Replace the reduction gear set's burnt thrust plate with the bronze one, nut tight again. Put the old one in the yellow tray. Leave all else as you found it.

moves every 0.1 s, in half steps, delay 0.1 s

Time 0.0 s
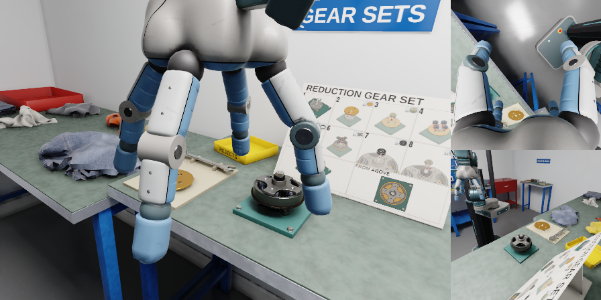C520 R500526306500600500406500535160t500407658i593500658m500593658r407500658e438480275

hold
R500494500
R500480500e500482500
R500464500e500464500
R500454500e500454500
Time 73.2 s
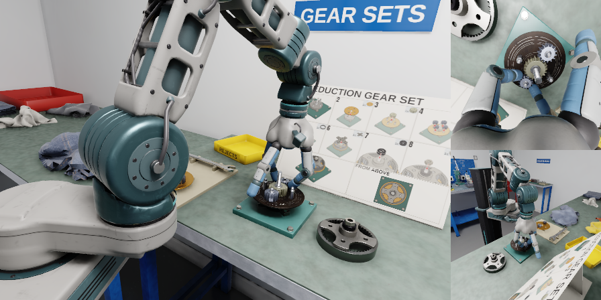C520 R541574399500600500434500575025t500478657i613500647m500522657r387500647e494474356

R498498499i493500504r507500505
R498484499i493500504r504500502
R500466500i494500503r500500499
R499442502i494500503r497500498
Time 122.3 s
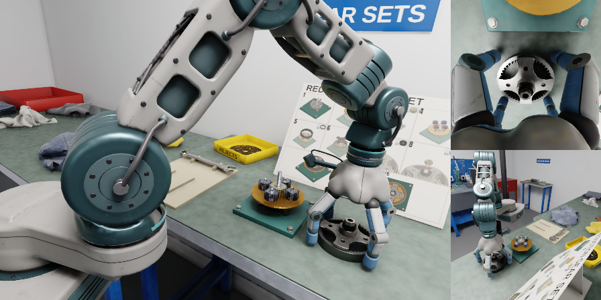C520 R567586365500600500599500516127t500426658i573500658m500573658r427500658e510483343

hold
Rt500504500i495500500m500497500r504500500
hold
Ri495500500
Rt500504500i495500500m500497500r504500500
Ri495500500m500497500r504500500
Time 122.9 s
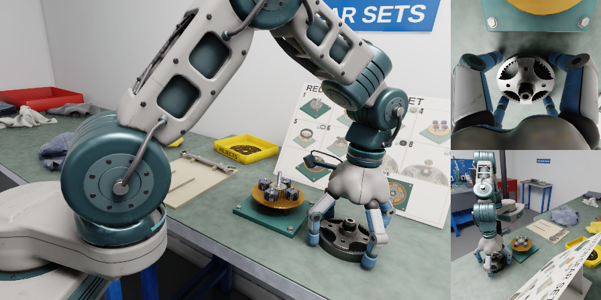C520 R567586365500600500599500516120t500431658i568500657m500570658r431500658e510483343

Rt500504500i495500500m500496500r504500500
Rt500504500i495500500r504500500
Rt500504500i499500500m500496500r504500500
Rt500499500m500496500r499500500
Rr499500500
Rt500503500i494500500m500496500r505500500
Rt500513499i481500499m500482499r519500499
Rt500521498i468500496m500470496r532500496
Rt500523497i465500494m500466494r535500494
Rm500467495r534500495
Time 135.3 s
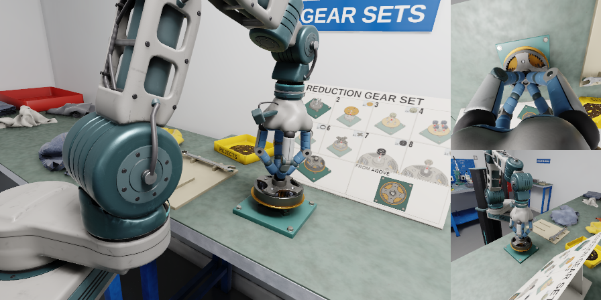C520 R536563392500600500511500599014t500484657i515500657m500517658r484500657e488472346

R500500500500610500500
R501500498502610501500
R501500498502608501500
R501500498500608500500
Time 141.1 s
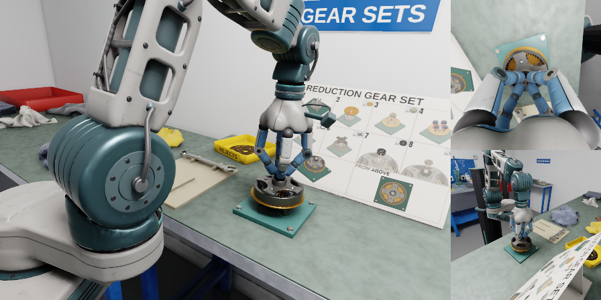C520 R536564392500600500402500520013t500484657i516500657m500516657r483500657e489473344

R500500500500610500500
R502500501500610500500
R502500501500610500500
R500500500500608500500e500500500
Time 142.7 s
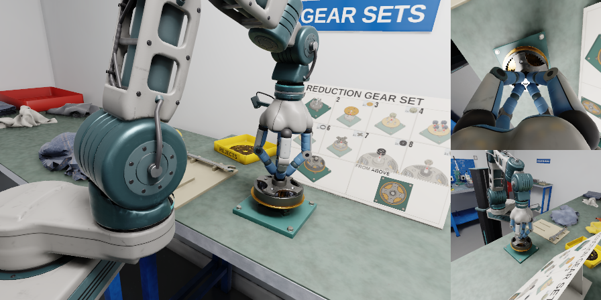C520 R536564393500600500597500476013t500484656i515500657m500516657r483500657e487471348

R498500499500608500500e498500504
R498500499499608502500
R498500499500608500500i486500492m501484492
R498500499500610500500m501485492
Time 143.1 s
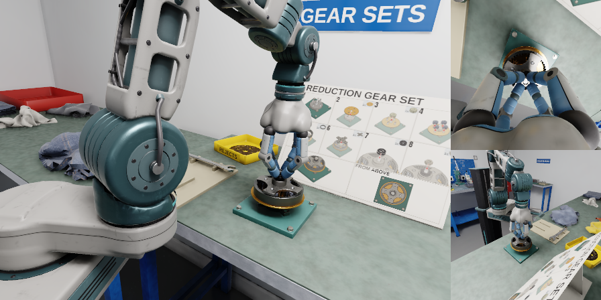C520 R536564393500600500550500414013t500484657i515500657m500516657r483500657e486470349

R498500499500610500500m501485492
R498500499500602500500m502485492
R498500499500564500500m502485492
R498500499500524500500m502485492
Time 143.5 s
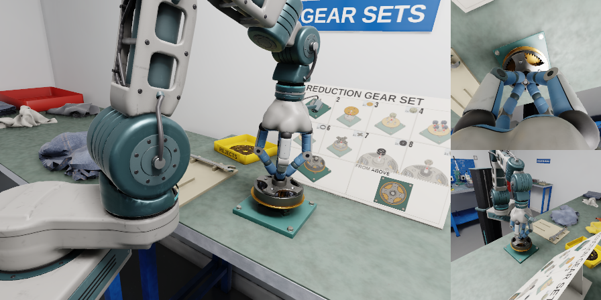C520 R536564392500600500475500403013t500484657i515500657m500516657r483500657e484470351

Rm502485492
Rm502485492
Rm502485492
Rt500505498i493500497m501492496r507500497
Rt500501500i499500500m500499500r499500500
R498500499500496500500t500498500i502500500m500502500r498500500
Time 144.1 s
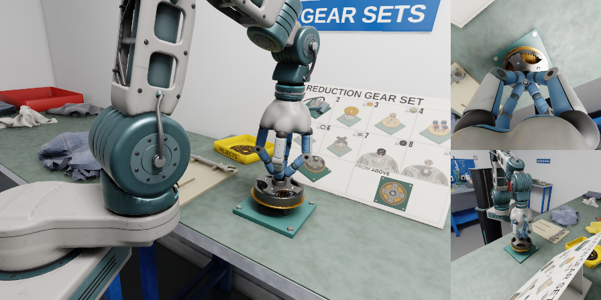C520 R536564392500600500464500407013t500484657i516500657m500516657r483500657e484470351

Rt500496500i504500500m500504500r496500500
R500500500500474500500e508502492
R499500502500432500500r498500500
R500498500500402500500t500499500i502500500m500503500r499500500
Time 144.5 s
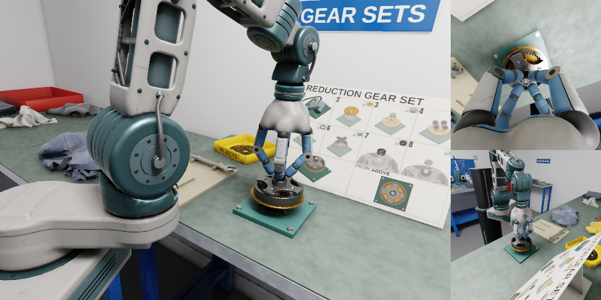C520 R536564392500600500478500402021t500480657i519500657m500519657r479500657e485470351

R500500500500394500500t500498500i502500500r499500500
R500500500500394500500i502500500
R500500500500394500500r499500500
R500500500500392500500i501500500m500501500
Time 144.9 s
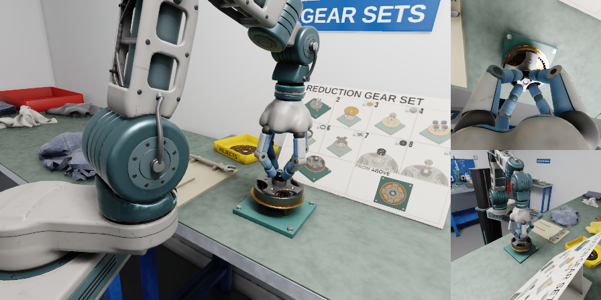C520 R536564392500600500552500415025t500478657i521500657m500522657r478500657e486470349

R500500500500392500500e509506491
R500500500500392500500
R500500500500392500500
R501498503500394500500
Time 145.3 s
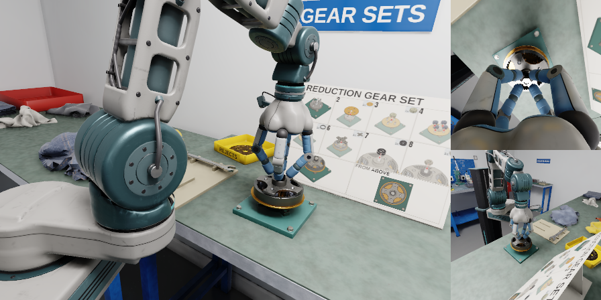C520 R536564392500600500597500477026t500478657i522500657m500522657r478500657e487471347

R500500500500394500500
R501500498500392500500
R500500500500392500500
R499500502500394500500
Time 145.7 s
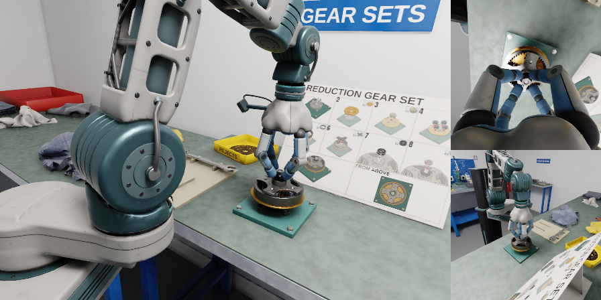C520 R536564392500600500585500553026t500478657i522500657m500523657r478500657e487471347

R500500500500394500500e504506491
R500498500500392500500
R500500500500392500500
R500500500500392500500
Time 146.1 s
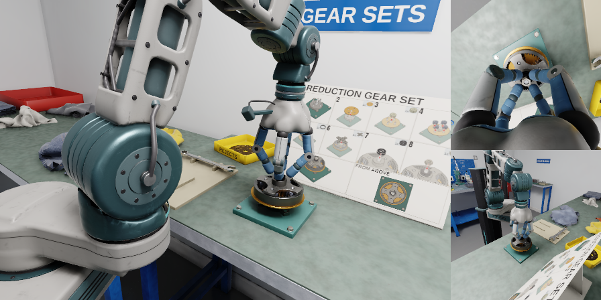C520 R536564392500600500523500597026t500478657i522500657m500523657r478500657e488472345

R500500500501392498500
R500500500501394498500
R500500500498394499500
R499500502498392499500
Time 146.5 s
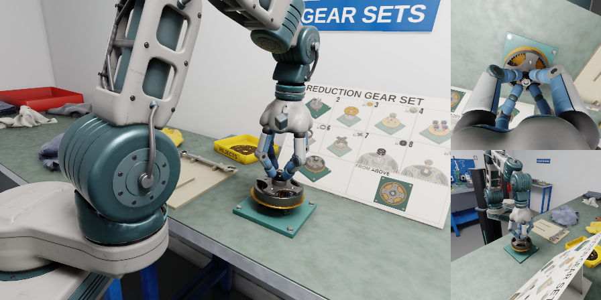C520 R536564392500600500447500585026t500478657i522500657m500523657r478500657e488473345

R500500500500392500500
R500500500500392500500
R500500500500394500500e503506493
R500500500500416500500t500504500i495500500m500496500r504500500
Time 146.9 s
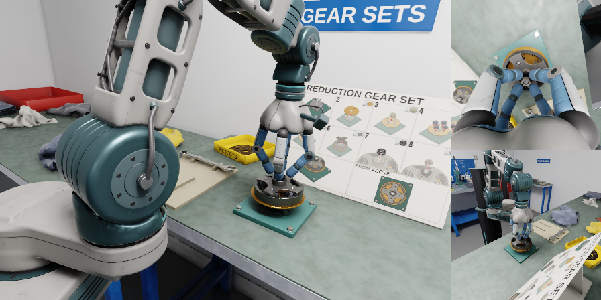C520 R536564393500600500402500522026t500478657i522500657m500523657r478500657e489473345

R499500497500456500500
Rt500504500m500496500r504500500
R500500500500498500500t500504500i495500500m500496500r504500500
R500498500500498500500t500504500i499500500m500496500r504500500
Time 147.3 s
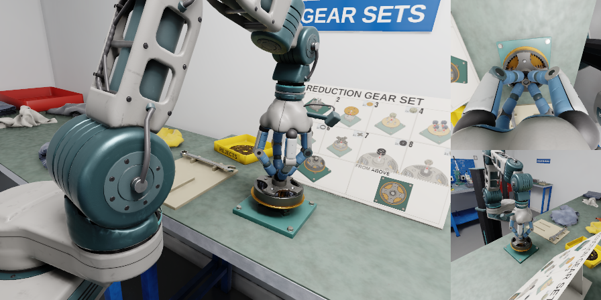C520 R536564393500600500400500493018t500482657i518500658m500519657r481500657e489474344

R500500500t500504500i501500500m500496500r499500500
R500500500500522500500t500501499i496500498m500497498r503500498
R498500499500566500500t500504497i489500495m500492495r509500495
R500500500500596500500t500508495i484500492m500487492r515500492
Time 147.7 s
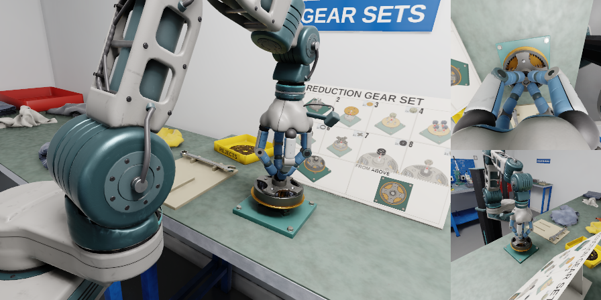C520 R536564392500600500400500504014t500484657i518500658m500517657r482500657e489474344

R500500500500606500500t500509495m500486492r516500492
R500500500500608500500
R500498500500610500500m500487494
R500498500500610500500e498500499
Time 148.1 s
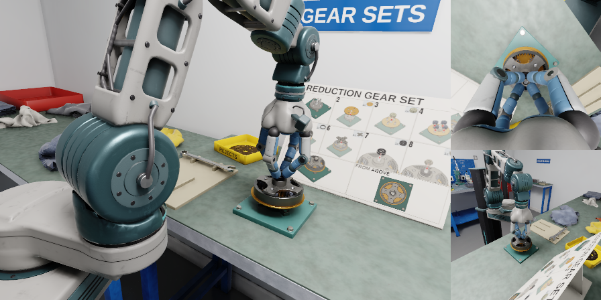C520 R536564392500600500431500573012t500485656i516500657m500516656r483500657e489473345

R500498500500610500500
R500498500500608500500
R500500500500608500500
R500498500500608500500
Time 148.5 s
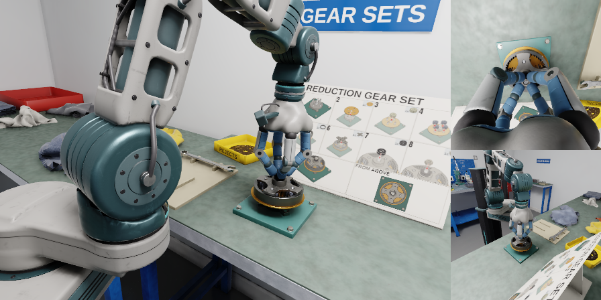C520 R536564392500600500504500600012t500485656i516500657m500516657r483500657e488472345

R500498500500608500500
R500500500500610500500e502500501
R500500500500610500500
R501498498500608500500
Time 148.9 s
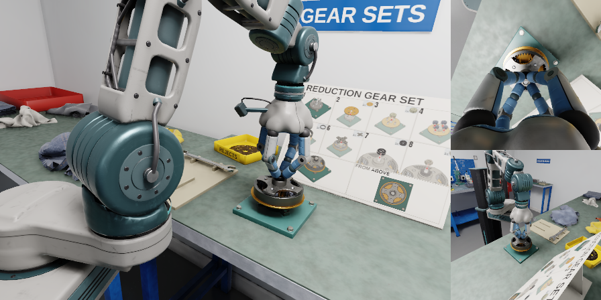C520 R536564393500600500575500567012t500485656i516500657m500516657r483500657e488472346

R500500500500608500500i485500493m499486493
R501500498500608500500
R501498498500608500500
R500500500500610500500
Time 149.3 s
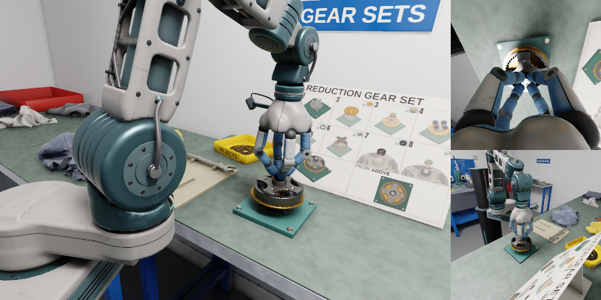C520 R536564393500600500600500494012t500485656i516500657m500516657r483500657e487471347

R500500500500610500500i485500492m499487493e497500501
R499498497500608500500m499487493
R499498497500608500500m499487493
R498500499500610500500m499487493
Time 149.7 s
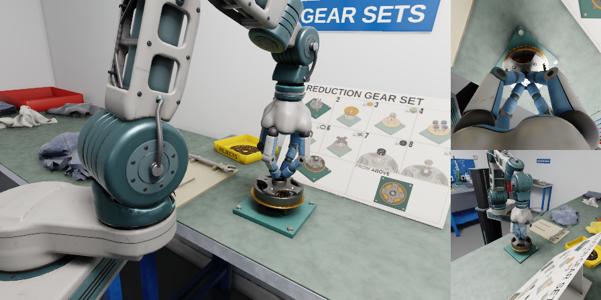C520 R536564393500600500565500424012t500484656i516500657m500516657r483500657e487471348

R498500499500608500500m499487493
R498498499500608500500m498487493
R498498499500608500500m498487493e497498503
R498500499500586500500m498487493
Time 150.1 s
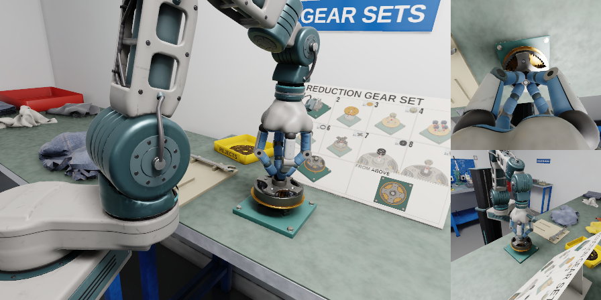C520 R536564393500600500491500400012t500485656i516500657m500516657r483500657e485470350

R498498499500542500500t500508497m498487493
R498498499500512500500m498487493
Rm498487493
Ri485499492m498487493
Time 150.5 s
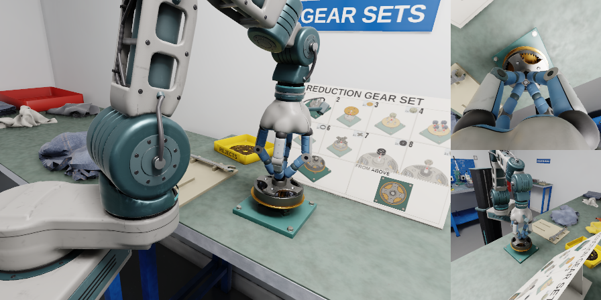C520 R536564392500600500463500407012t500484657i516500657m500515657r483500657e485470351

Rt500506497i489500495m499490495r511500495
R500500500500498500500t500502499i496500498m499497498r504500498
Rt500499500i501500500m500501500r499500500
R498500499500496500500t500497500i503500500m500503500r497500500
R498500499500490500500t500495500i504500500m500504500r496500500
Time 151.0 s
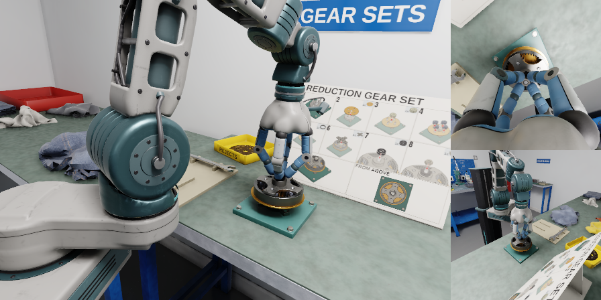C520 R536564392500600500464500407015t500483657i518500658m500517657r481500657e485470351

R500500500500454500500
R500500500500416500500t500498500r499500500
R500500500500396500500t500499500i502500500m500502500r499500500
R500498500500392500500t500499500
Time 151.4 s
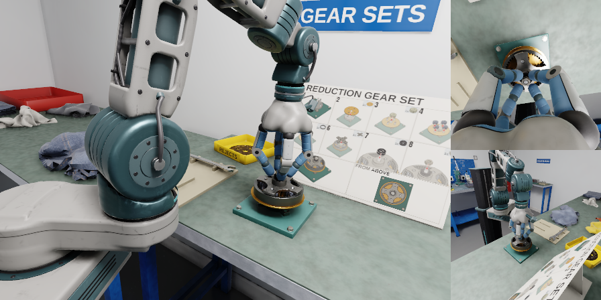C520 R536564392500600500505500400022t500479657i521500658m500520657r479500657e485470350

R500498500500390500500m500502500
R500500500500392500500
R500500500500392500500e509504489
R502500501500392500500
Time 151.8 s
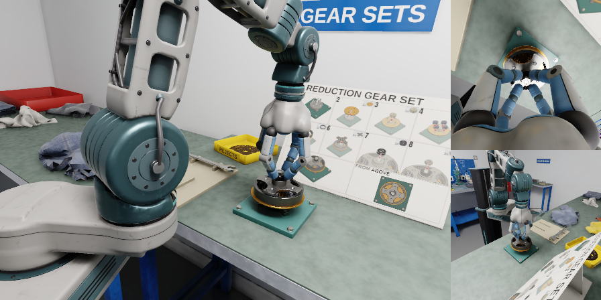C520 R536564392500600500575500434025t500478657i522500658m500522657r478500657e486470349

R501500498500390500500
R499500502500390500500
R499500502500392500500
R500500500500392500500
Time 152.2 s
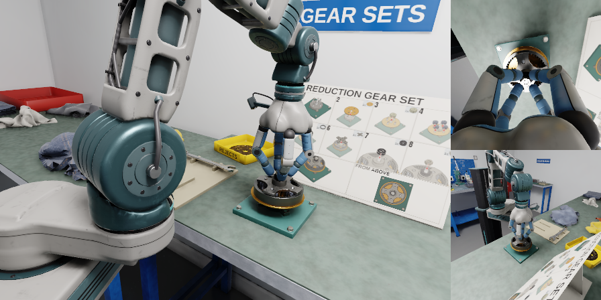C520 R536564393500600500600500508025t500478657i522500658m500522657r478500657e487471347

R500500500500392500500
R500500500500392500500
R500500500500392500500e504506491
R500500500500392500500
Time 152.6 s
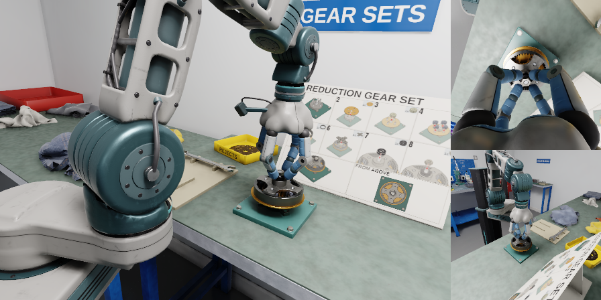C520 R536564392500600500565500576025t500478657i522500658m500522657r478500657e488471346

R501500498500392500500
R500498500500390500500
R499500502500390500500
R500500500500392500500
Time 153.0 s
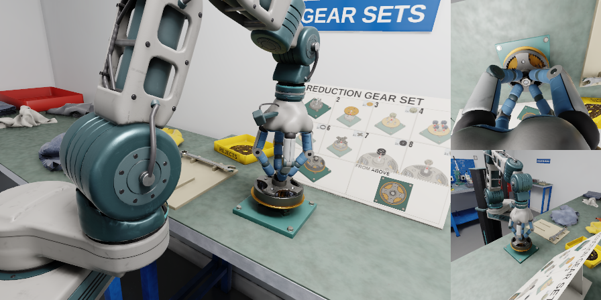C520 R536564392500600500490500600025t500478657i522500658m500522657r478500657e488472345

R500500500500392500500
R500500500501392498500
R500500500501392498500
R500500500498392499500e501506494
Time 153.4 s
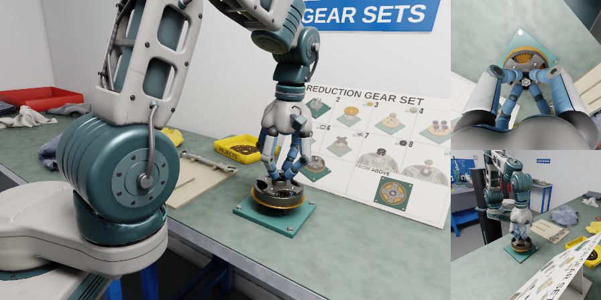C520 R536564392500600500422500563025t500478657i522500658m500522657r478500657e489473345

R500500500498392499500
R498500499500398500500t500504500i495500499m500496500r504500500
R500498500500434500500i495500499
R500498500500474500500t500504500i495500500r504500500
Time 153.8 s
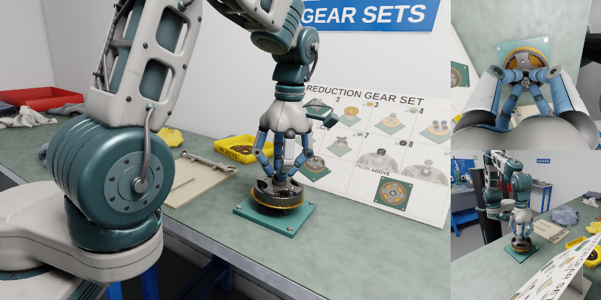C520 R536564392500600500400500494022t500480657i520500657m500521657r479500657e489474344

R500500500500494500500t500504500i496500500m500496500r505500500
Rt500504500i501500500m500496500r501500500
R500500500500498500500t500504501r499500500
R500500500500506500500t500501500i498500499m500499500r503500499
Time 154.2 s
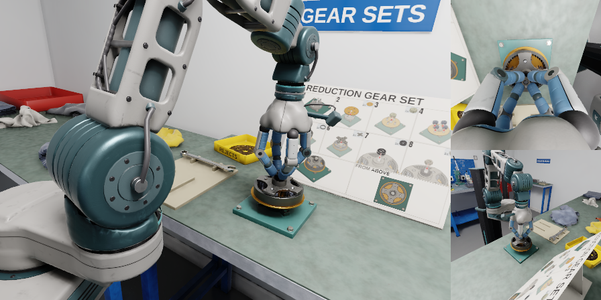C520 R536564392500600500401500488015t500484658i518500658m500517657r481500658e489474344

R500500500500544500500t500504497i491500497m500494497r509500496
R498502499500584500500t500508495i486500494m500488494r515500494
R498502499500604500500t500510494i484500493m500485492r516500492
R500500500500608500500
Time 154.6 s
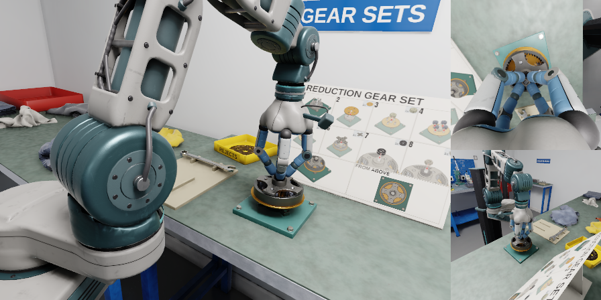C520 R536564392500600500404500527013t500485657i516500657m500516657r483500658e489473344

R500500500500610500500
R500500500500610500500e501502498
R500500500500610500500
R500500500500610500500
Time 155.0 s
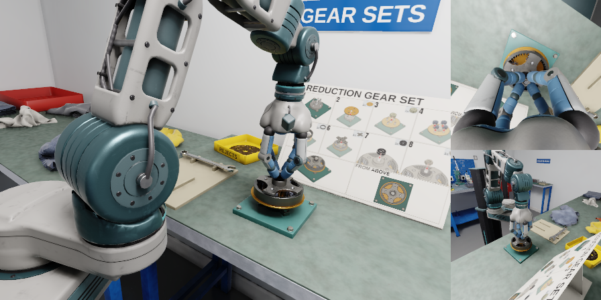C520 R536564392500600500453500588012t500485656i516500657m500516657r483500657e489473345

R499500502500610500500
R500500500500608500500
R500500500500608500500
R500500500500610500500
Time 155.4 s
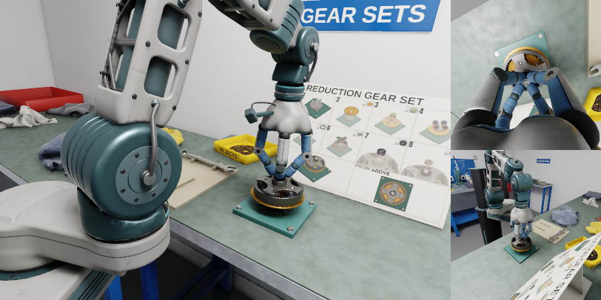C520 R536564392500600500530500595012t500485656i516500657m500516657r483500657e488472345

R500500500500610500500
R500500500500610500500e500500500
R502500501500610500500
R501500498500610500500
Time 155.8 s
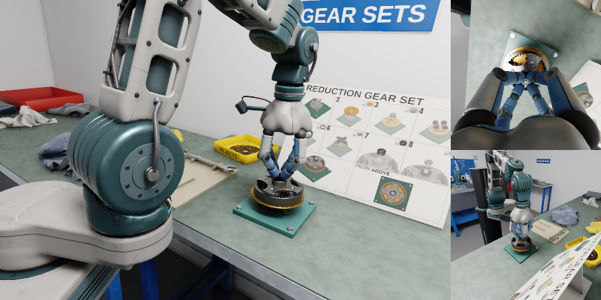C520 R536564393500600500590500544012t500485657i516500657m500516657r483500657e488471346

R500500500500610500500
R501500498500608500500t500508496i485500491
R501500498500608500500
R501500498500610500500
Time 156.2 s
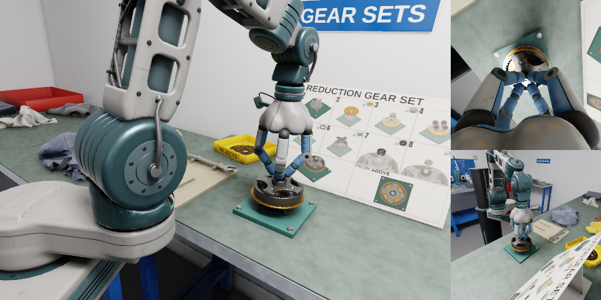C520 R536564393500600500594500467012t500485657i516500657m500516657r483500657e487471348

R501500498500610500500e497500501
R501500498500610500500
R501500498500610500500
R498500499500610500500
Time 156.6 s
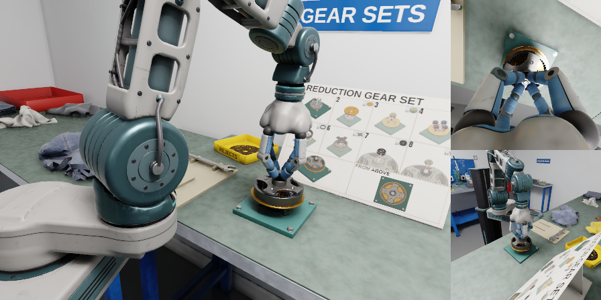C520 R536564393500600500542500409012t500485657i516500657m500516657r483500657e486471349

R498500499500610500500
R498500499500602500500e496498505
R498500499500564500500
R498500499500524500500
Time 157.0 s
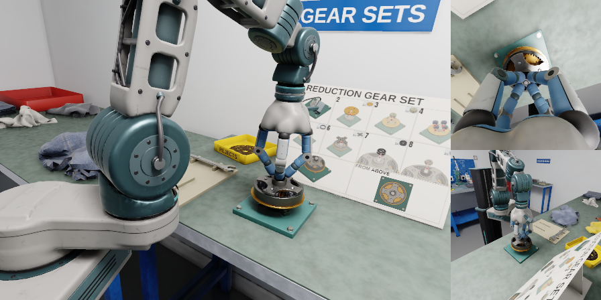C520 R536564393500600500469500405012t500485657i516500657m500516657r483500657e485470350

hold
hold
Rt500506497i488500495m500490495r511500495
R498500499500496500500t500502499i496500498m500497498r504500498
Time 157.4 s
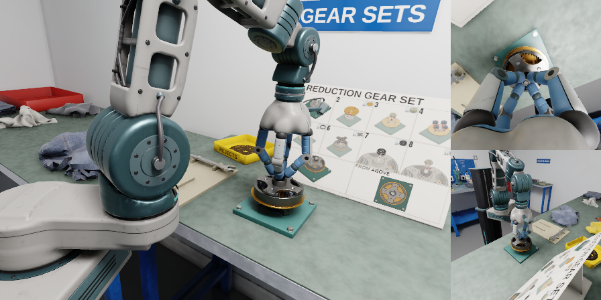C520 R536564393500600500464500407012t500485657i516500657m500516657r483500657e485470351

Rt500499500i501500500m500501500r499500500
R500500500500490500500t500497500i503500500m500503500r497500500
R500500500500452500500t500496500i504500500m500504500r496500500
R500500500500412500500
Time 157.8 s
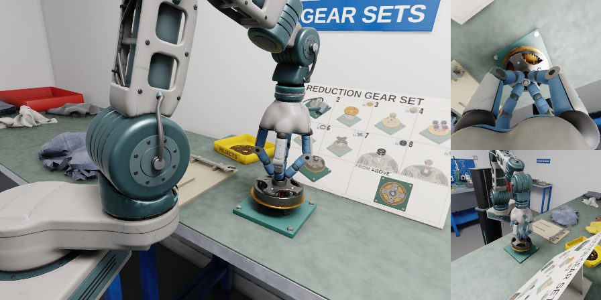C520 R536564393500600500472500404017t500482657i519500657m500518657r481500658e485470350

R500498500500392500500t500497500r497500500
R500498500500390500500m500502500
R500500500500388500500t500498500i501500500
R500500500500388500500m500502501e507504488
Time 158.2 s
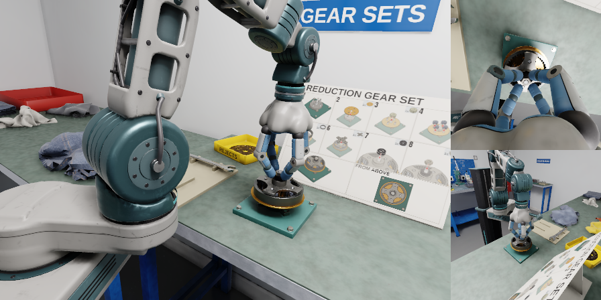C520 R536564392500600500547500411023t500479657i521500657m500521657r478500658e486470349

R500500500500388500500
R501500498500388500500
R502500501500388500500
R499500502500390500500
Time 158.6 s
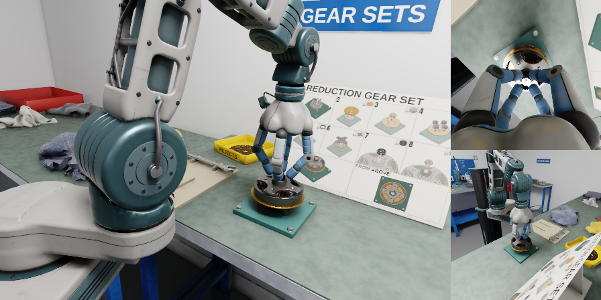C520 R536564392500600500597500474026t500478657i522500657m500523658r478500658e487471348

R500500500500390500500
R500500500500388500500
R500498500500388500500
R500498500500388500500e505506489
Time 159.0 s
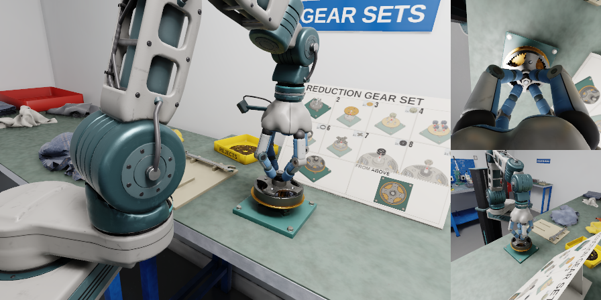C520 R536564392500600500585500552026t500478657i522500657m500523658r478500658e488471347

R500500500500388500500
R498500499500388500500
R499500502500388500500
R500500500500390500500
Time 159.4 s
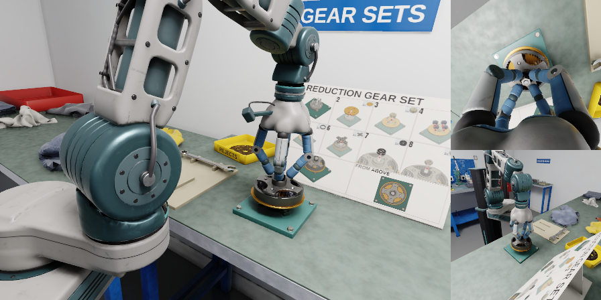C520 R536564393500600500520500598026t500478657i522500657m500523658r478500658e488472345

R501500498500390500500
R500500500500388500500
R499500502500388500500
R500500500500388500500
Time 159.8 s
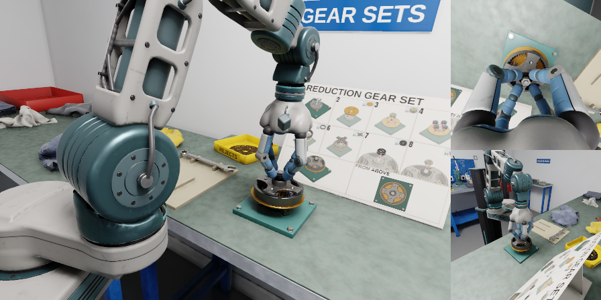C520 R536564392500600500442500582026t500478657i522500657m500523658r478500658e489473345

R500498500501388498500
R500498500501388498500e501506494
R500500500500388500500
R500500500498396499500t500504501i496500501m500494500r505500500
